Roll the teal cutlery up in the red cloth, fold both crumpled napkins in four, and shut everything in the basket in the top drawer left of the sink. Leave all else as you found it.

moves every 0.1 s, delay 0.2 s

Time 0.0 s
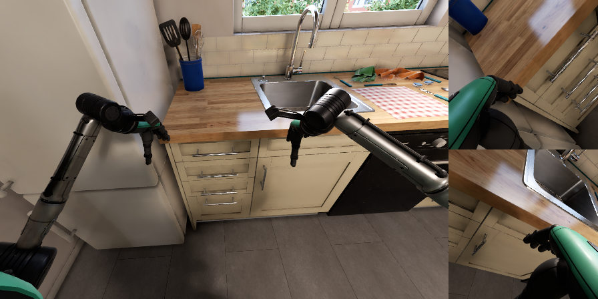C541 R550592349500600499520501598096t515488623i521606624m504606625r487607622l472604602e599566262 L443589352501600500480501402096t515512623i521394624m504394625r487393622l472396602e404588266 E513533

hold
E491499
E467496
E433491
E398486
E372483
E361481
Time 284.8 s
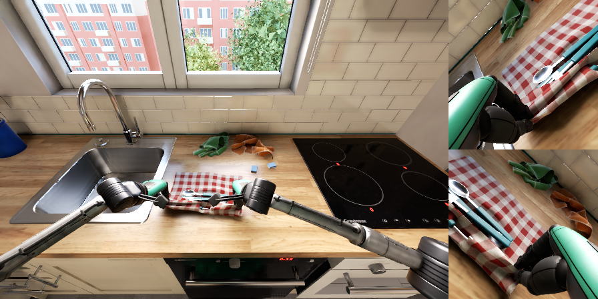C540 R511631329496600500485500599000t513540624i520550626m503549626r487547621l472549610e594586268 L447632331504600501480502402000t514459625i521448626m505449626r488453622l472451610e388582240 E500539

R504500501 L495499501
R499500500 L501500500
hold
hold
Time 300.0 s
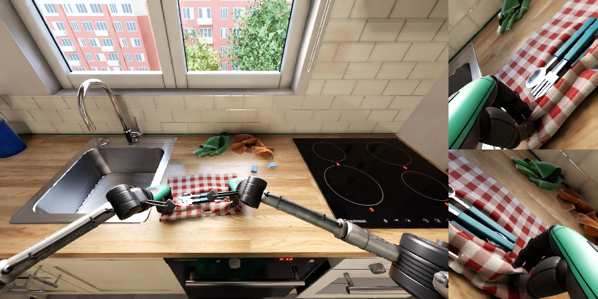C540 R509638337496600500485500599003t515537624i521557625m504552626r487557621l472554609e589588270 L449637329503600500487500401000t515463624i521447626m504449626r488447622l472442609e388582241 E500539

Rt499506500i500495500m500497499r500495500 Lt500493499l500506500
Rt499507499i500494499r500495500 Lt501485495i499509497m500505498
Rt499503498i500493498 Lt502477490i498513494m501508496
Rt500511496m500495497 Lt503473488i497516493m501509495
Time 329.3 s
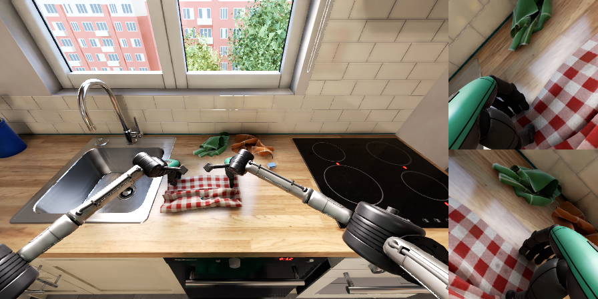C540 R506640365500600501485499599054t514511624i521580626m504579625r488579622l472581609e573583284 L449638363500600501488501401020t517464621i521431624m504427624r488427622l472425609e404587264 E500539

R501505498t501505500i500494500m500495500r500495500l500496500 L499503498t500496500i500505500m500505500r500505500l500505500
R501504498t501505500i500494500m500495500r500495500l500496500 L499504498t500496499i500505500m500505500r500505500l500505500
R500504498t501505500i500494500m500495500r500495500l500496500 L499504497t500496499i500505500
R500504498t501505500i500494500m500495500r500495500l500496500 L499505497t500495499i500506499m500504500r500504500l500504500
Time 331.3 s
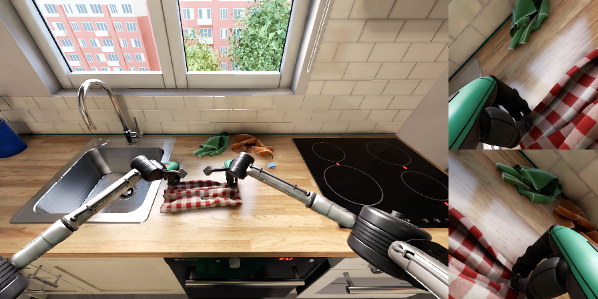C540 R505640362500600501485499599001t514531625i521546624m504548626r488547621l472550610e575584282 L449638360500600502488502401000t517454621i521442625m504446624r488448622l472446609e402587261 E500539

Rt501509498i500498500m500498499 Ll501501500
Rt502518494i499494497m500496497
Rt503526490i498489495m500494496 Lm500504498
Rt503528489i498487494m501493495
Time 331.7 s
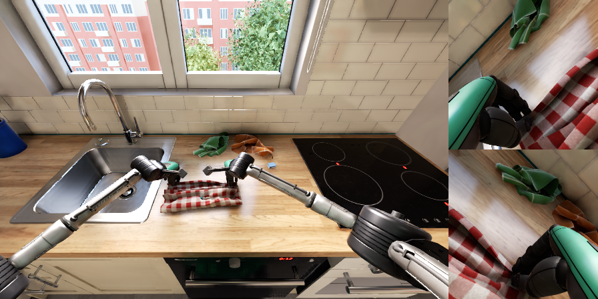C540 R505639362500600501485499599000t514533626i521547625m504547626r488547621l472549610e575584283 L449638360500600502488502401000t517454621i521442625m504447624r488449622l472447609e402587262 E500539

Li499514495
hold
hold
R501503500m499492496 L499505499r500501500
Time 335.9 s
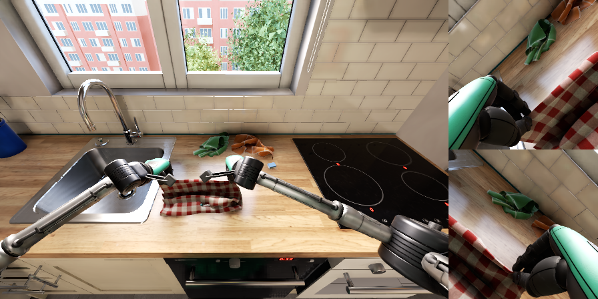C540 R506620349498599517486483597000t514537625i521548625m503546625r488547621l472549610e586584277 L449620346502599517486517402000t517455622i520443626m504448624r488451622l473449609e390581248 E500539

L500500500
R500499500 L500500499501500500500
hold
hold
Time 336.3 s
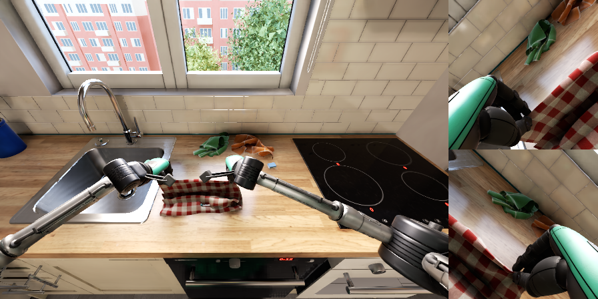C540 R506620348498599517486483598000t514537625i521548625m503546625r488547621l472549610e587584277 L449619345502599516486517402000t517455622i520443626m504448624r488451622l473449609e389581248 E500539

hold
hold
hold
hold
R500499499 L500499500
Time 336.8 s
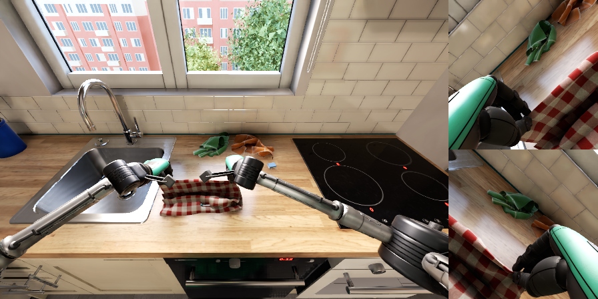C540 R506620349498599517486483598000t514537625i521548625m503546625r488547621l472549610e587584277 L449619345502598517486517402000t517455622i520443626m504448624r488451622l473449609e389581248 E500539

R500498499 L500498499
R500497498 L500497498
R500496497 L500496498
R500495496 L500495497500499499500
R500495496 L500494497
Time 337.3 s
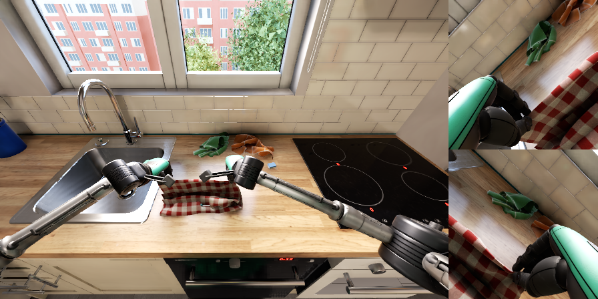C540 R506619348498599517486483598000t514537625i521548625m503546625r488547621l472549610e587584277 L449618345502598517486517402000t517455622i520443626m504448624r488451622l473449609e389581248 E500539

R500494496 L500495496
R500494496 L500495497
R500494496 L501494497
R500495496 L501494497
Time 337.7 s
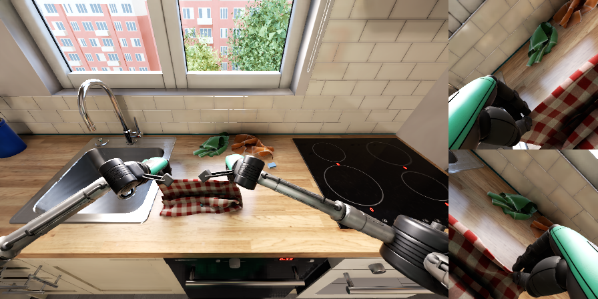C540 R506617346498599517486483597000t514537625i521548625m503546625r488547621l472549610e587583277 L449616344502598517487518402000t517455622i520443626m504448624r488451622l473449609e388580247 E500539

R500494496500499501500 L501494496
R500494496 L500495496
R500495496 L500495497
R500496497 L500495497
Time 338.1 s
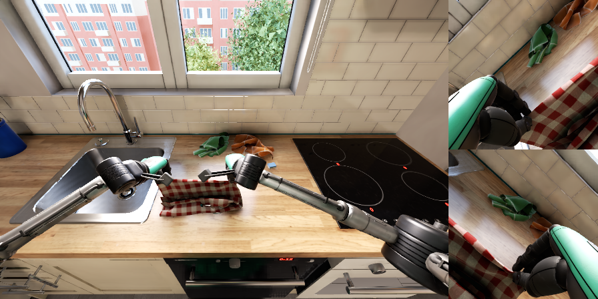C540 R506614345497598517485483597000t514537625i521548625m503546625r488547621l472549610e588583276 L449614342503598517487518402000t517455622i520443626m504448624r488451622l473449609e388579247 E500539

R500496498 L500496498
hold
R500499499 L500499500
hold
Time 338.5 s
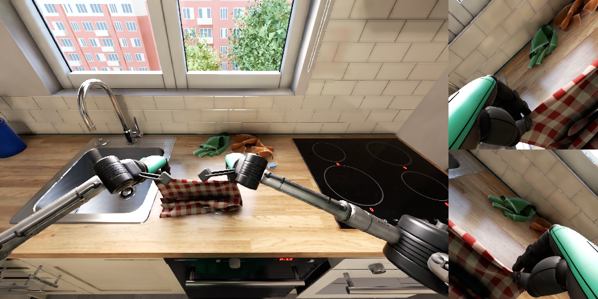C540 R506613344497598517485483597000t514537625i521548625m503546625r488547621l472549610e588583276 L449612341502598517487518402000t517455622i520443626m504448624r488451622l473449609e387579246 E500539

hold
hold
hold
R500499500
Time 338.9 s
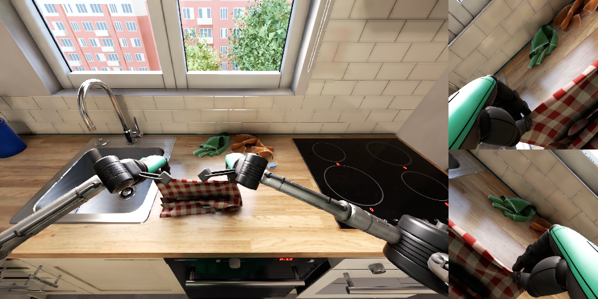C540 R506613344497598517485483597000t514537625i521548625m503546625r488547621l472549610e588583276 L449612341502598517487518402000t517455622i520443626m504448624r488451622l473449609e387578246 E500539

hold
hold
hold
hold
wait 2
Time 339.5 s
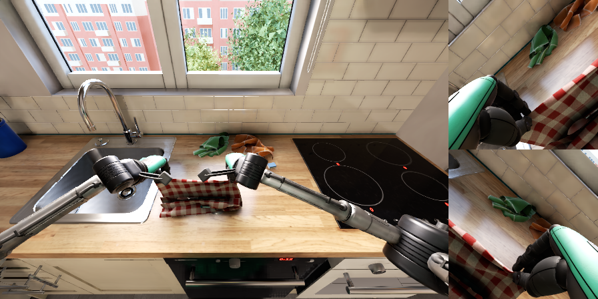C540 R506613344497598517485483597000t514537625i521548625m503546625r488547621l472549610e588583276 L449612341502598517487518402000t517455622i520443626m504448624r488451622l473449609e387578246 E500539

R500500498 L500500498
R500500496 L500500496
R501501493 L500500493
R501501490 L500500491
R500502488501501500500 L500501490
R500502487 L500502489
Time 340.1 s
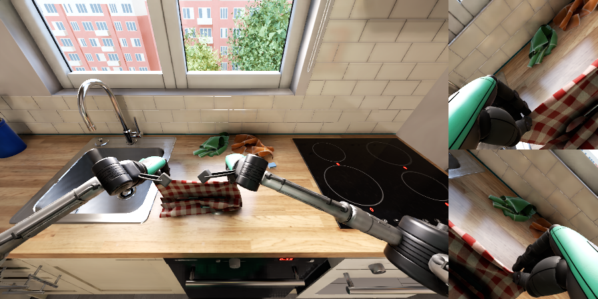C540 R506613342497598517485483597000t514537625i521548625m503546625r488547621l472549610e589583276 L449612340503598517487518402000t517455622i520443626m504448624r488451622l473449609e386578245 E500539

R500502487500500499500 L500501489
R501502488 L500502488
R500503488 L500502488
R500504488 L500504488499500500500
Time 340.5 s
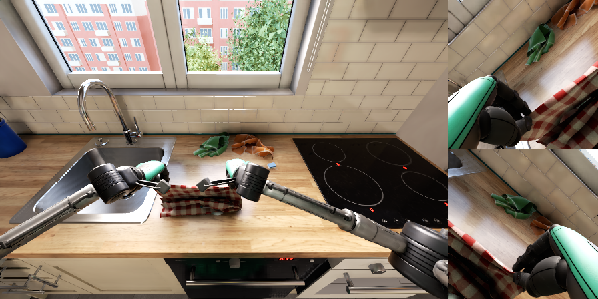C540 R506614337497598518486482597000t514537625i521548625m503546625r488547621l472549610e590584274 L449613336503598517487518402000t517455622i520443626m504448624r488451622l473449609e385577243 E500539

R500504487 L500504488
R500505488 L500505488
R500505489e504500497 L500505489
R500506489 L500505489e494492494
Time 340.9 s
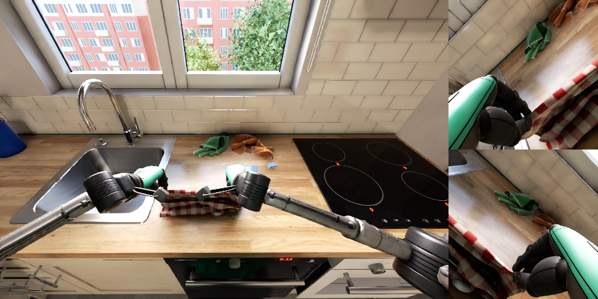C540 R506615332498598518485482597000t514537625i521548625m503546625r488547621l472549610e591585272 L449614331503599517487517402000t517455622i520443626m504448624r488451622l473449609e383575239 E500539

R500506489 L500506489t501486494
R500508489 L500507489
R500508490 L501509490
R500508491 L500509491
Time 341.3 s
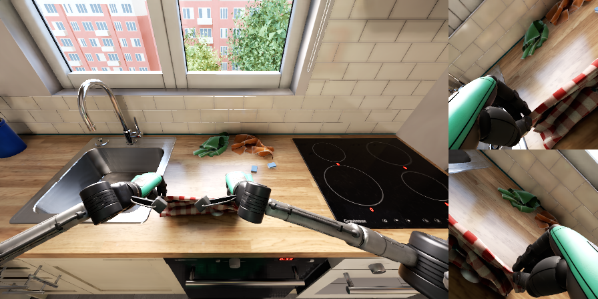C540 R506618328498598518486482597000t514537625i521548625m503546625r488547621l472549610e592586270 L449617326502599517487517402000t517455622i520442626m504448624r488451622l473449609e381572237 E500539

R500508491 L500508491i500516494
R500507492 L500507492
R500506494 L500506494
R500504496 L500504496
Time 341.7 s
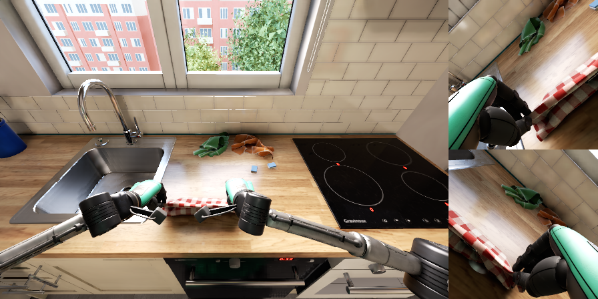C540 R506621324498598518485482597000t514537625i521548625m503546625r488547621l472549610e593587268 L449620323502599517487517402000t517454622i521443626m504448624r488451622l473449609e380571234 E500539

hold
Lt500485493
hold
hold
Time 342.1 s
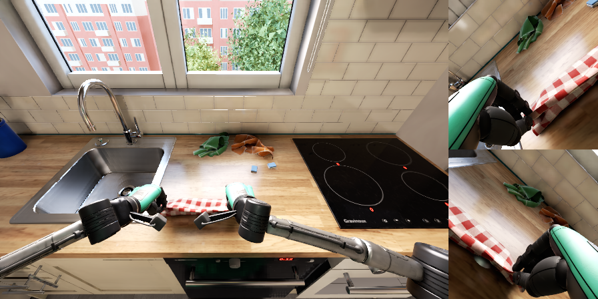C540 R506623322498598518485482597000t514537625i521548625m503546625r488547621l472549610e593588267 L449622321502599517487517402000t518455622i522443626m504449624r488451622l473449609e380571233 E500539

hold
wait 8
R500501499 L500501499
R500502499 L500502499
R500505498 L500504497
